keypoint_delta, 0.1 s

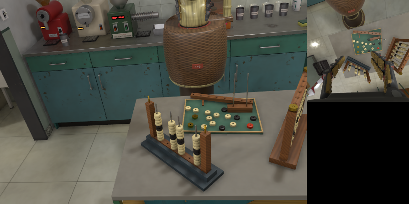R 116 309 1058, -1 100 1, 95 1 -30, 93. Base. Camera 781, -7 54 84, 99 12 0

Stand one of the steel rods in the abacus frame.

R533542499543502496461500506 B500500500
